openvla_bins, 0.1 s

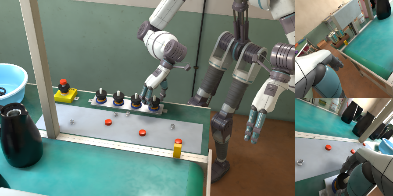R 35 12 1559, -2 81 59, -84 30 -45, 48, tips 21 23 153, 34 90 155, 9 93 154. L 374 93 1139, -2 80 60, 51 -50 70, 119, tips 21 14 152, 30 -130 154, 6 -130 154. Base. Camera 992, 3 -80 -59

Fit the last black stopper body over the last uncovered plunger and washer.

128 128 128 128 128 128 105 128 127 128 128 129 128 128 128 128 128 128 128 128 128 128 255 128 128 128 128 128 128 128 128 128 128 128 128
